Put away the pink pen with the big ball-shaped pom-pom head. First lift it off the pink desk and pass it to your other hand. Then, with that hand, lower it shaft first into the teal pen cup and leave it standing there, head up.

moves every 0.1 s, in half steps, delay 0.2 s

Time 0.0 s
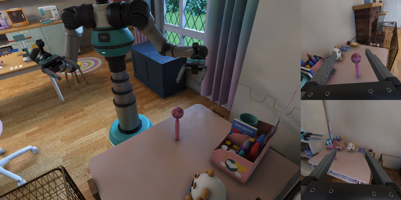C536 R411573409581515443442510419080e365602498 L533594406459519411410504543080e515593511

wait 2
R500504500
R500508500e500508500 Le503506501
R500514500e499516498 L500498500e505510502
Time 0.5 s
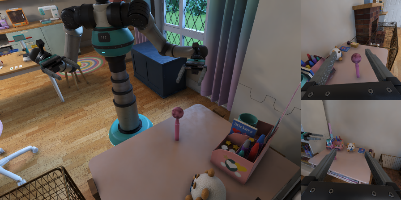C536 R411573409581515443442510419080e365602498 L533594406459519411410504543080e515593511

R500516500e499518498 Le508514504
R500518500e499520498 Le509514501
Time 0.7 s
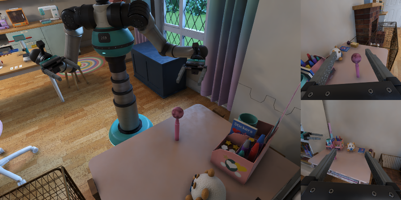C536 R411575409581515443442510419080e365603498 L533594406459519411410504543080e515593511

R500522500e500524500 Le510518503
R500528500e500528500 Le511520502
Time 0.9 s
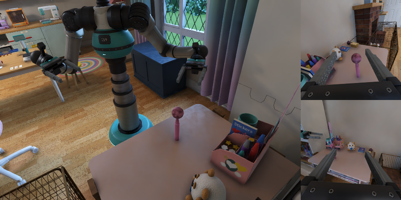C536 R411577409581515443442510419080e365605498 L533594406459519411410504543080e516595512

R500530500e500530500 Le511522502
R500532500e500532500 Le513524502
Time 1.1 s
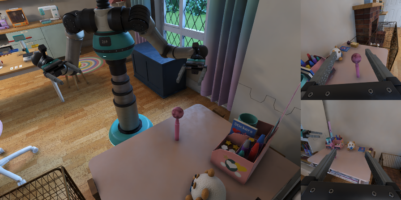C536 R411579409581515443442510419080e365608498 L533594406459519411410504543080e517596512

R500536500e500536500 Le515526501
R500538500e500540500 Le518526502
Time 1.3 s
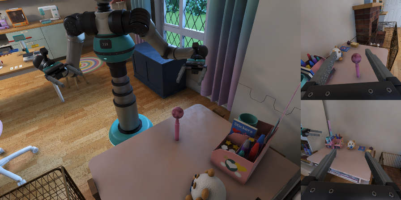C536 R411583409581515443442510419080e365611498 L533593406459519411410504543080e518599512

R500540500e500540500 L502500499e520526501
R500542500e500540500 Le519526500
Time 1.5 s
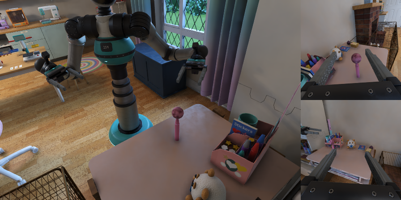C536 R411587409581515443442510419080e365615498 L533594406459519411410504543080e520602512

R500544500e501540502 Le518528498
R500544500e501542502 Le518528498
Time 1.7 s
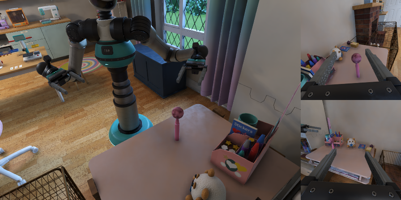C536 R411591409581515443442510419080e365619498 L533594406459519411410504543080e522604512

R500544500e501542502 Le519526500
R500546500e501542502 Le520526497
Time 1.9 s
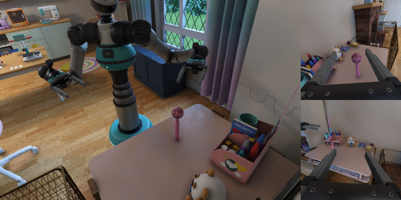C536 R411596409581515443442510419080e365624498 L533594406459519411410504543080e524607512

R500546500e501542502 Le520526497
R500544500e501542502 Le520524497
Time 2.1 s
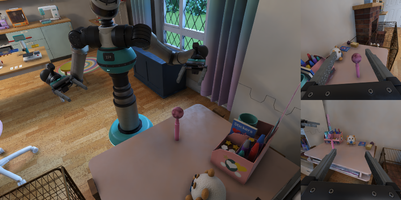C536 R411601409581515443442510419080e366628498 L533593406459519411410504543080e526610512

R500542500e500540500 Le520524495
R500542500e500540500 L500500500500500500500e520524495
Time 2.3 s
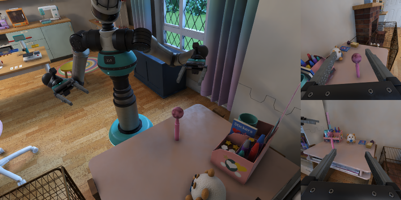C536 R411606409581515443442510419080e366633498 L533593406459519411410504543080e528613512

R500540500e500540500 Le521522493
R500538500e499540498 Le521522493
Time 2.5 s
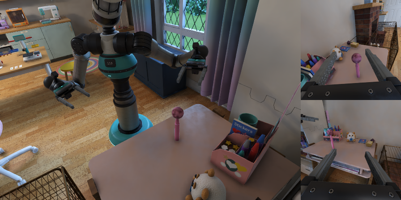C536 R411611409581515443442510419080e366638499 L533593406459519411410504543080e530616512

R500536500e499540496 L499502498e521522493
R500532500e496540495 Le521522493
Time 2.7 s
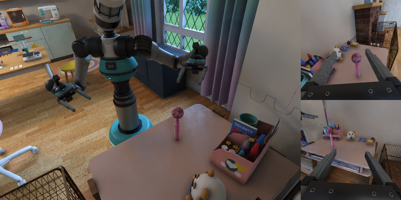C536 R411615409581515443442510419080e366642499 L533593406459519411410504543080e532618511

R500528500e496536495 L502500499e518520491
R500526500e497530497 Le514516493
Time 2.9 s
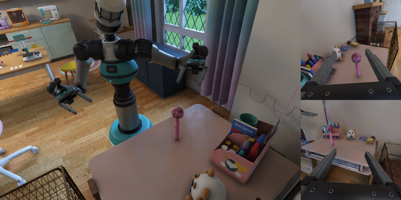C536 R411619409581515443442510419080e366647498 L533594406459519411410504543080e535620510

R500524500e500524500 Le511512494
R500520500e500520500 Le509510495
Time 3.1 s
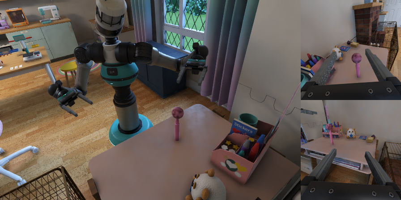C536 R411622409581515443442510419080e365651498 L533594406458519411410504543080e537623509

R500516500e500516500 L500502500
R500512500e500510500
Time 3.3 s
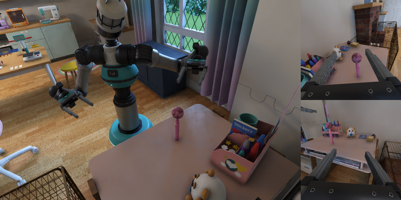C536 R411625409581515443442510419080e365653498 L533593406458519411410504543080e538624509

R500508500e500506500
hold
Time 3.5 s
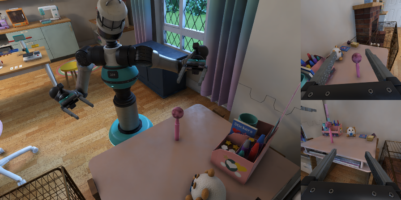C536 R411626409581515443442510419080e365655498 L533594406459519411410504543080e539625508

hold
hold
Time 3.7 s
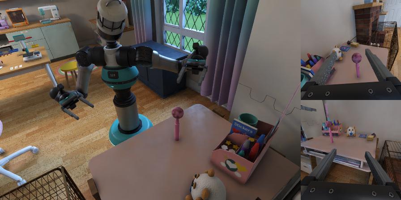C536 R411627409581515443442510419080e365656498 L533594406459519411410504543080e539625508

R518500498 L495500498502504493500
R542502493499498503500 L488498496503508486500
R569502490499494504500 L483494493505512479500e523482475
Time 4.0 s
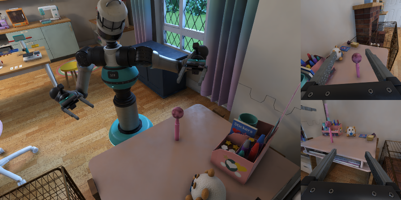C536 R411627409581515443442510419080e365656498 L533594406459519411410504543080e539625508

R587500488499494504500 L478492491505516473500e529484456
R597500486498494505500 L477492489506520468500e532476452
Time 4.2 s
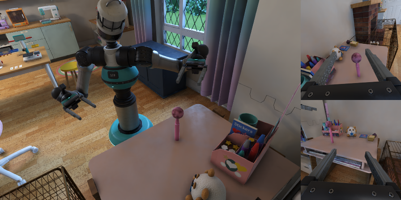C536 R415627408581515444442510419080e366657496 L532593405457522412411508546080e541624507

R597500486498494505500 L476492492506520468500e530468459
R598502488499494504500 L476492492508518468500e529470449
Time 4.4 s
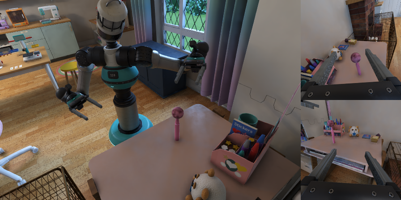C536 R425627407582517446444509418080e369658492 L529592404455528416415516551080e544622503

R598502488499494504500 L476492492508518468500e526472448
R597502486499492504500 L478490491506520468500
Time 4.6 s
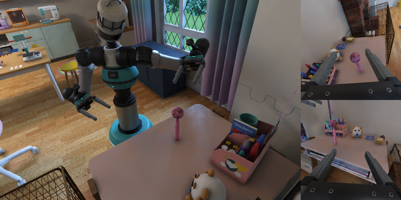C536 R433627405583517447446507416080e374659487 L527592404453534419420523556080e547618498

R595502487499492504500 L478490491506520468500
R595502487499494504500 L478492491506520468500e518464443
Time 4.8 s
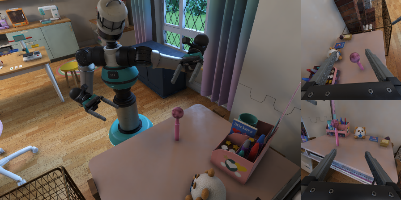C536 R446628403584519450448506415080e381660482 L524590402452544424430532563080e550615492

R595502487498494505500 L478492491506518468500e514466444
R595502487498494505500 L480490490506518470500e512458451
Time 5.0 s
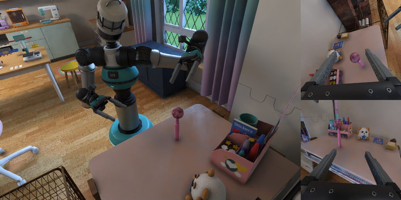C536 R457628402586520452450505413080e387659477 L521589402452552429439539569080e553611487

R598500488499494504500 L478490491508518469500
R598502488499494504500e539480454 L480492490508518468500
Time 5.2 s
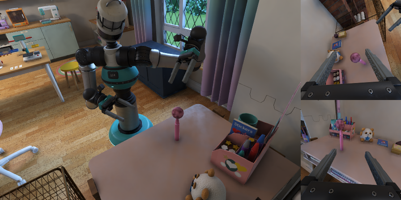C536 R467629400586522454452504412080e393659473 L519588401454559433449544574080e554607481

R598502488498492505500e513472440 L480490490506520468500
R595502487497492503500e505464432 L480490492506520468500
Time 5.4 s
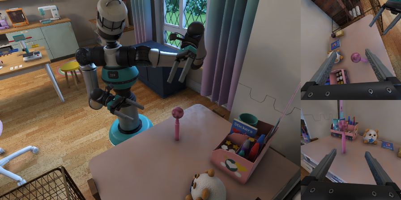C536 R478629399587523456454503411080e400657469 L517587400457566438460547578080e555602476

R591502489499494503500e508458433 L482490492506518470500
R569502490499496503500e508462446 L485492493505514477500
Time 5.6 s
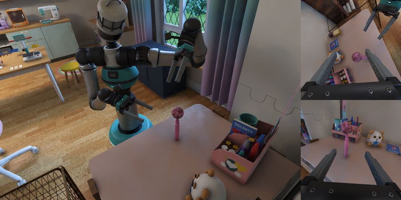C536 R489629397588524458457501410080e402654463 L514586399461572443471550582080e556596470

R542502493501498502500e504472463 L492496494503508486500
R518502498e500486481 L497498499502504493500
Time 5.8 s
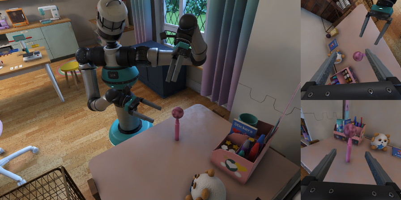C536 R499629396588525460459500409080e403650456 L512585398466578447483550585080e555591465

R506500498500498500500e498494494
Re499498498
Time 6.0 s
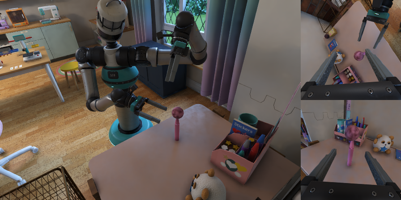C536 R504629395588526461460500408080e404647451 L511585397469580449489550586080e555589462

R498500501500500500500
hold
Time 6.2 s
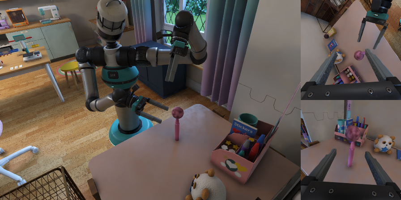C536 R505629395589526462460500408080e404646451 L511584397470581450490550586080e555588462

hold
R509514495 L497500499499502498500
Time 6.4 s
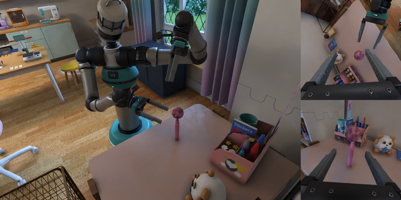C536 R505629395589526462460500408080e404646451 L511584397470581450490550586080e555588462

R519532489 L496498499500504494500
R533550484e503492490 L495496498501506491500
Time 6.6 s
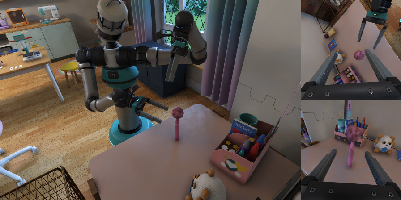C536 R505629395589526462460500408080e404646451 L511584397470581450490550586080e555588462

R538560480e505486485 L493496498502506489500
R524542485e499486485 L495498498
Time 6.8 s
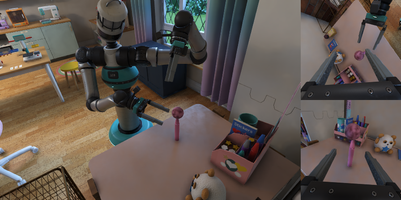C536 R507633394589526462460500408080e405646451 L511584397471581450492550586080e555588461

R509516497e489486483 L497500499501502497500
R502506499500500500488e484484480
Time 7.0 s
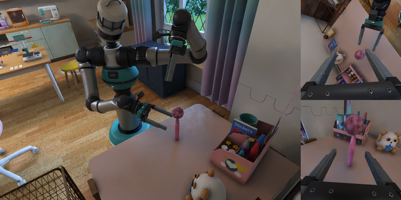C536 R511639392589526461460500408080e405644449 L510584397473583451496550587080e554586460

R522522490e507484483 L497498499500504494500
R544540480e530476483 L495496498502506489500
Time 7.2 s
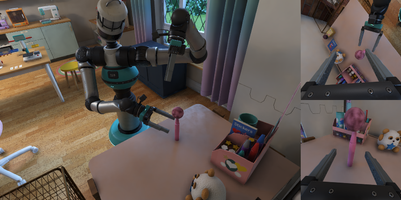C536 R512641391589526461460500408080e404643447 L510584397473583451497550587080e554585459

R534532483e522472477
R513512493498500501500e498472475 L497498499501502497500
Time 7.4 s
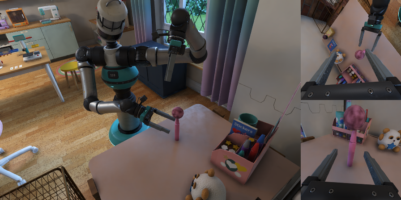C536 R514643390588526461460500408069e404641446 L509584397474584452500550587080e554585458

Re487476475 L500500500
R500500500500500500488e487474477
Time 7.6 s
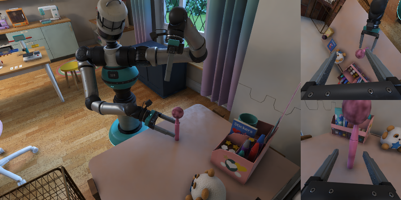C536 R518647388589526461460501408068e407638443 L509583396476585453503549587080e553583457

R511508496 L497498499501502496500
R529516487500498500478 L493496498501506491500
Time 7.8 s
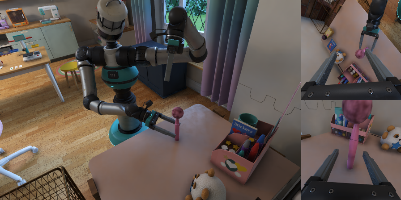C536 R519647388588526461460500409068e406635441 L509583396476585454503548587080e553583457

R533516486 L495496498501506491500
R524510489 L497498497502504493500
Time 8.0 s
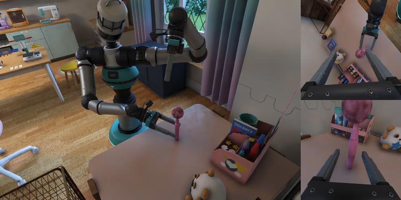C536 R520648387588526461460500409057e406633439 L509583396477586454504548587080e553583456

R511504496e513488495
Re503494497
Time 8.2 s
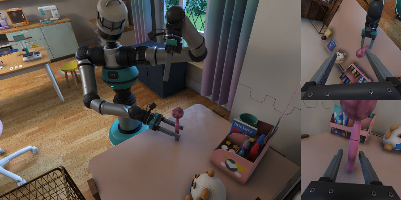C536 R523650386589525462460500408044e410630438 L508583396479587455508548588080e552581455

L501500502
R500502500501500502471
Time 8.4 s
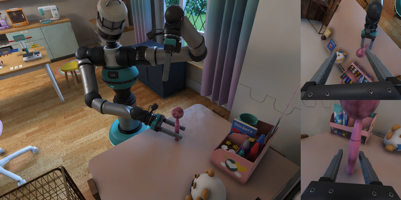C536 R525650385589525462460500408044e412629437 L508582395480587455510547588080e552580454

hold
R500500500
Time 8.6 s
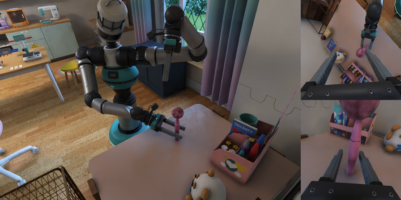C536 R525650385589526462460500408044e412629437 L508582396480587455509547588080e552581454

hold
hold
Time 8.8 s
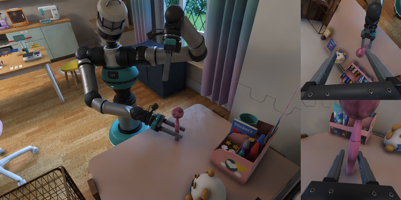C536 R525650385589526462460500408031e412629437 L508582396480587455509547588080e552581454

hold
hold
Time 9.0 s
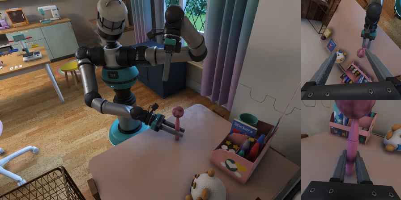C536 R525650385589526462460500408020e412629437 L508582396480587455509547588080e552581454

hold
R500500500499500498490
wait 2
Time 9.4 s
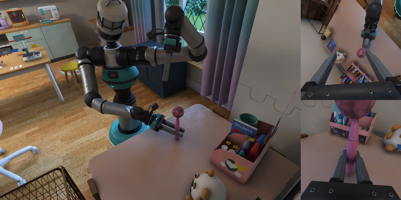C536 R525650385589526462460500408020e412629437 L508582396480587455509547588080e552581454

hold
hold
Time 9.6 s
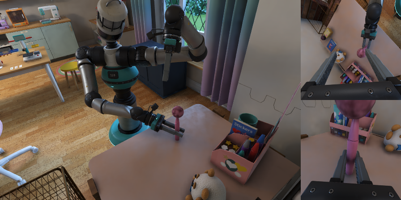C536 R525650385589525462460500408019e412629437 L508582396480587455509547588080e552581454

hold
R498482501
R494458502
R484432502501502502500e478486485
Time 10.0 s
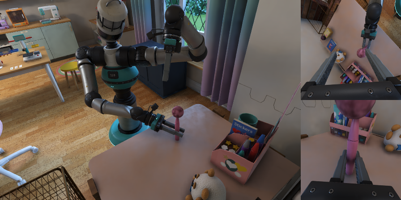C536 R525650385589526462460500408019e412629437 L508582396480587455509547588080e552581454

R472416504
R457412505
